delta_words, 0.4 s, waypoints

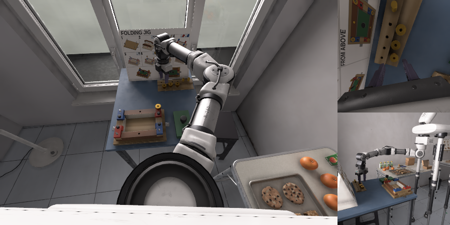R -30 539 634, 0 100 0, 58 1 -82, 47. Base. Head 1 55. Camera 620, 0 82 58, 100 0 0

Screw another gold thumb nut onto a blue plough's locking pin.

R right 2 down 50 near 1 tipaway 0 B500500500
